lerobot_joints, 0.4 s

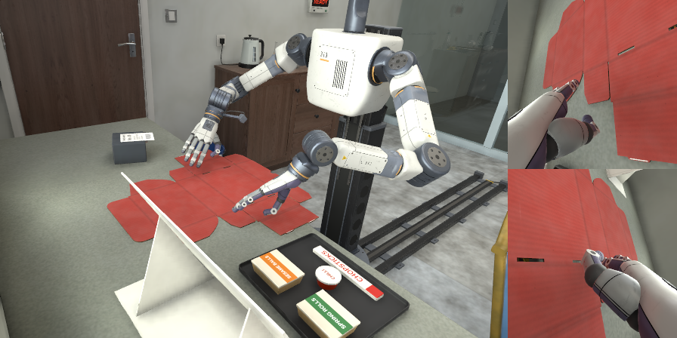R joints 33 46 -46 111 37 -62 -1, 554 -195 827, 24 -22 -95, 70 71 1, 38, tips 54 90 70, 26 133 108, 4 154 102, -18 145 98, -39 123 85. L joints 38 42 -34 92 56 -70 -36, 610 269 844, 18 25 -95, -55 83 11, 61, tips 22 -73 104, 27 -146 95, 4 -153 102, -17 -145 98, -38 -123 85. Torso joints 676. Base. Camera 1162 823 1366, -58 -69 -44, -78 62 6
{"right_j1.pos": 33.3, "right_j2.pos": 45.8, "right_j3.pos": -46.3, "right_j4.pos": 110.8, "right_j5.pos": 36.9, "right_j6.pos": -61.6, "right_j7.pos": -1.3, "right_grip.pos": 40, "right_thumb_x.pos": 53.9, "right_thumb_y.pos": 89.9, "right_thumb_z.pos": 69.6, "right_index_x.pos": 25.8, "right_index_y.pos": 132.7, "right_index_z.pos": 108.5, "right_middle_x.pos": 4.4, "right_middle_y.pos": 153.6, "right_middle_z.pos": 101.7, "right_ring_x.pos": -17.9, "right_ring_y.pos": 144.7, "right_ring_z.pos": 97.6, "right_little_x.pos": -38.6, "right_little_y.pos": 123.3, "right_little_z.pos": 84.7, "left_j1.pos": 38.1, "left_j2.pos": 42.0, "left_j3.pos": -34.4, "left_j4.pos": 92.3, "left_j5.pos": 56.5, "left_j6.pos": -69.5, "left_j7.pos": -36.0, "left_grip.pos": 64, "left_thumb_x.pos": 22.4, "left_thumb_y.pos": -73.0, "left_thumb_z.pos": 103.9, "left_index_x.pos": 27.0, "left_index_y.pos": -145.6, "left_index_z.pos": 94.5, "left_middle_x.pos": 4.2, "left_middle_y.pos": -153.1, "left_middle_z.pos": 101.8, "left_ring_x.pos": -17.5, "left_ring_y.pos": -144.9, "left_ring_z.pos": 97.6, "left_little_x.pos": -38.1, "left_little_y.pos": -122.8, "left_little_z.pos": 85.0, "t1.pos": 675.9, "forward.pos": 0.0, "left.pos": 0.0, "turn_left.pos": 0.0}

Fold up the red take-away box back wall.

{"right_j1.pos": 18.8, "right_j2.pos": 34.7, "right_j3.pos": -45.4, "right_j4.pos": 119.6, "right_j5.pos": 9.4, "right_j6.pos": -62.5, "right_j7.pos": 22.6, "right_grip.pos": 42, "right_thumb_x.pos": 54.8, "right_thumb_y.pos": 90.7, "right_thumb_z.pos": 68.3, "right_index_x.pos": 26.7, "right_index_y.pos": 140.9, "right_index_z.pos": 99.6, "right_middle_x.pos": 4.5, "right_middle_y.pos": 153.4, "right_middle_z.pos": 102.4, "right_ring_x.pos": -18.0, "right_ring_y.pos": 144.4, "right_ring_z.pos": 97.9, "right_little_x.pos": -38.7, "right_little_y.pos": 123.5, "right_little_z.pos": 84.5, "left_j1.pos": 41.3, "left_j2.pos": 39.7, "left_j3.pos": -32.5, "left_j4.pos": 81.5, "left_j5.pos": 65.9, "left_j6.pos": -69.9, "left_j7.pos": -44.7, "left_grip.pos": 64, "left_thumb_x.pos": 21.3, "left_thumb_y.pos": -72.9, "left_thumb_z.pos": 106.7, "left_index_x.pos": 27.0, "left_index_y.pos": -143.6, "left_index_z.pos": 96.5, "left_middle_x.pos": 4.2, "left_middle_y.pos": -153.3, "left_middle_z.pos": 102.4, "left_ring_x.pos": -17.1, "left_ring_y.pos": -144.5, "left_ring_z.pos": 97.4, "left_little_x.pos": -38.1, "left_little_y.pos": -122.9, "left_little_z.pos": 85.0, "t1.pos": 675.9, "forward.pos": 0.0, "left.pos": 0.0, "turn_left.pos": 0.0}
